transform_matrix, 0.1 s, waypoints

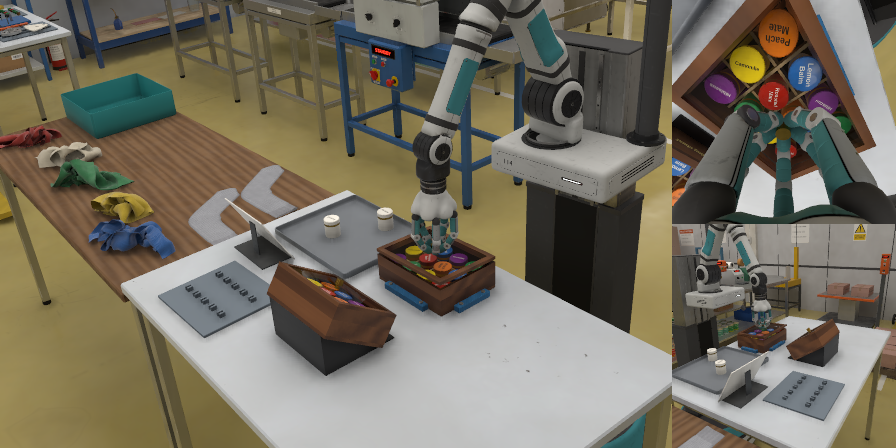R 447 -50 103, 5 2 -100, 11 99 2, 12, tips 0 -15 145, 13 -4 145, 8 11 145, -9 11 145, -14 -5 146. Base. Camera 1601 1039 1044, -55 -69 -48, -74 66 -10
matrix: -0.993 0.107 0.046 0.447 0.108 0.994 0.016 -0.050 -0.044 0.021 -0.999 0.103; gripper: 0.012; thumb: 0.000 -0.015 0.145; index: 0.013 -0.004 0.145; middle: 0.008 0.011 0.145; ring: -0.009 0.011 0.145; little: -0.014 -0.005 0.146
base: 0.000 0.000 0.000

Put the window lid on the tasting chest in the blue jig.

matrix: -0.994 0.108 0.030 0.443 0.108 0.994 0.004 -0.053 -0.030 0.007 -1.000 0.100; gripper: 0.001; thumb: 0.000 -0.006 0.140; index: -0.001 0.001 0.136; middle: 0.000 0.000 0.137; ring: 0.000 0.000 0.137; little: 0.003 -0.001 0.135
